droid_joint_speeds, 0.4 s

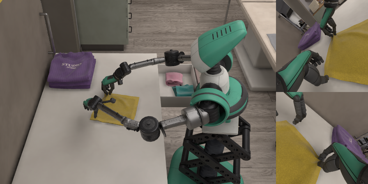R joints 77 21 -65 75 39 -66 40, 681 -47 827, 4 0 -100, 98 18 4, 1, tips 15 36 125, 21 51 125, 9 53 127, -13 47 121, -28 49 110. L joints 88 34 -75 59 101 -55 -43, 695 156 848, 9 -4 -99, -54 84 -9, 46, tips 15 -16 125, 21 -77 125, 4 -77 125, -13 -77 121, -27 -80 109. Torso joints 182. Base. Camera 134 1310 2139, 19 -72 -67, -97 -26 1

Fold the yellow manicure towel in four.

[-0.01, 0.01, 0.00, 0.00, 0.00, 0.01, 0.00, 1.00, 0.000, 0.000, 0.000, 0.000, 0.000, 0.000, 0.000, 0.000, 0.000, 0.000, 0.000, 0.000, 0.000, 0.000, 0.000, 0.14, 0.16, -0.29, 0.35, -0.36, 0.21, 1.07, 0.52, 0.000, 0.000, 0.000, 0.000, 0.000, 0.000, 0.000, 0.000, 0.000, 0.000, 0.000, 0.000, 0.000, 0.000, 0.000, 0.002, 0.000, 0.000, 0.000]
